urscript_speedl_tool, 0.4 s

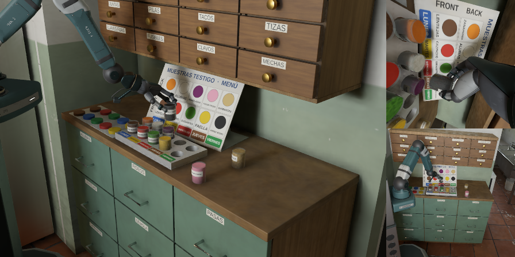R -94 512 1456, 69 62 -37, 48 -1 88, 38, tips 15 22 124, 22 74 125, 4 75 125. Base. Camera 1500, 0 38 92, 100 0 0

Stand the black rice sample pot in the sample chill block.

speedl(in_tool([-0.076, -0.135, 0.182, 0.28, -0.01, 0.21]), a=5)
rq_move(195)
set_thumb([0.000, 0.000, 0.000])
set_index([0.000, 0.000, 0.000])
set_middle([0.000, 0.000, 0.000])
set_base([0.000, 0.000, 0.000])
